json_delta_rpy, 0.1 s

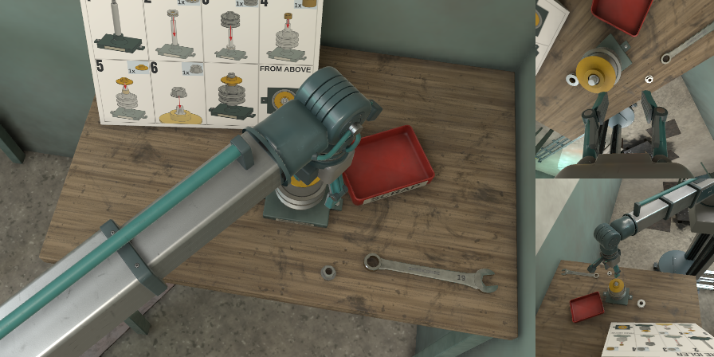R 564 585 183, 0 0 -100, 81 -58 0, 54. Base. Camera 548 203 1008, -7 42 -91, 99 17 0

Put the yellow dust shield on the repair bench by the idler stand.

{"arm": {"position": {"x": -6.0, "y": 10.1, "z": -5.7}, "rotation": {"roll": 0.0, "pitch": -0.1, "yaw": -1.0}}}
